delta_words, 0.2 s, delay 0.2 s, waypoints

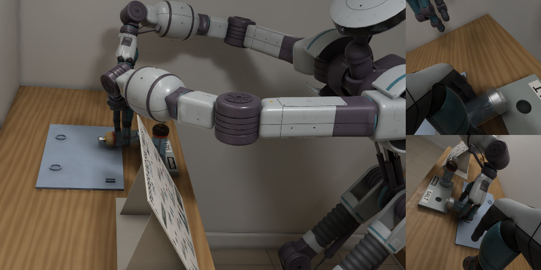R -198 645 1794, 0 100 0, -14 0 -99, 20, tips 21 30 153, 23 86 155, 8 54 93. L -164 764 1579, 15 98 -10, 28 -14 -95, 65, tips 21 -16 153, 30 -101 155, 6 -103 155. Base. Camera 809, 6 42 91, 99 -13 0

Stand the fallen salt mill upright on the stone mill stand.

R right 1 up 1 tipaway 0 close 1t500500500i500500500 L down 1 away 1 tipaway 0 close 4t501496499i500504499m500503500 B501500500
